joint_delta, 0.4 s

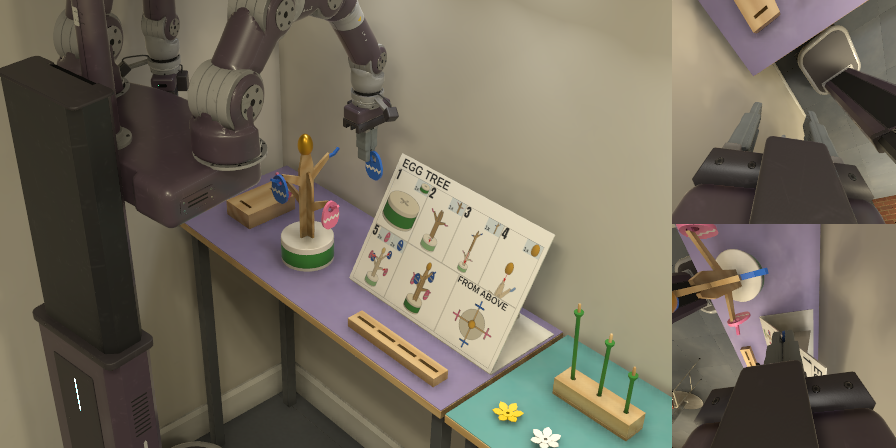R joints -9 43 42 60 0 36 -76, 513 -118 1042, 0 0 -100, 100 -9 0, 6. L joints 14 16 37 128 3 -3 -66, 275 241 1091, 1 0 -100, -76 -66 -1, 61. Torso joints 945. Base. Camera -990 -1382 2130, 62 56 -54, 67 -74 0

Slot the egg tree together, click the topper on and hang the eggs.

R405613413391502579588494 L500499500500499500501500 B500500500
